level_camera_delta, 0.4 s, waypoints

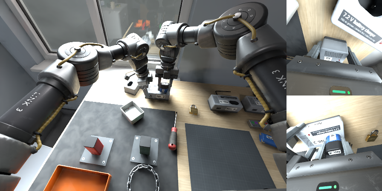R 115 459 463, -3 97 -26, 99 0 -13, 45. L 29 503 489, 26 96 -3, 13 0 99, 75. Base. Head -2 48. Camera 535, 0 74 67, 100 0 0

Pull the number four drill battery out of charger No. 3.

R500493500500500500490 L500503500501500502490 B500500500
